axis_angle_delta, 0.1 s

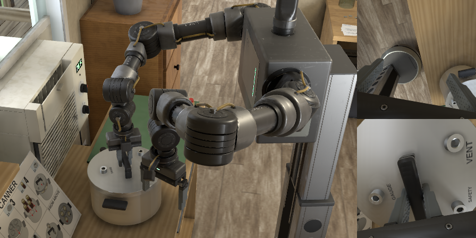R 520 -61 181, 0 0 -100, -97 -23 0, 22. L 401 316 369, -1 0 -100, 77 -64 0, 110. Base. Camera 441 1367 1334, -6 -82 -56, -100 6 2

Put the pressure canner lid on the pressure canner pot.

right position: -0.1 0.0 -0.1; rotation: 0.00 0.00 -1.00 16.0; gripper: 6.2
left position: -0.1 0.0 0.0
base: 0.0 0.0 0.0
